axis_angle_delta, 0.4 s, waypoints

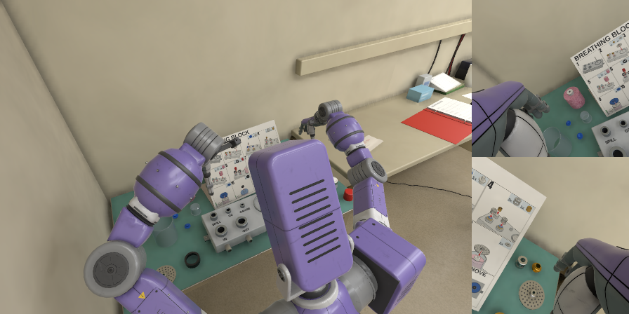R 613 -547 220, 0 0 -100, 97 -25 0, 72, tips 15 -12 123, 15 105 124, 6 43 74, -10 40 66. L 484 49 399, 0 0 -100, -100 0 0, 96, tips 15 12 123, 21 -106 124, 4 -106 125, -13 -107 122. Base. Camera -59 253 910, 68 -41 -61, -56 -82 -7

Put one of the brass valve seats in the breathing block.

right position: 0.2 0.0 -0.1; rotation: 0.10 0.97 0.24 0.1; gripper: 7.2; thumb: 0.0 0.0 0.0; index: 0.1 0.0 0.0; middle: 0.0 0.0 0.0; ring: 0.0 0.0 0.0
left position: 0.2 0.0 -0.1; rotation: 0.18 0.96 0.22 0.2
base: 9.6 -5.2 3.9
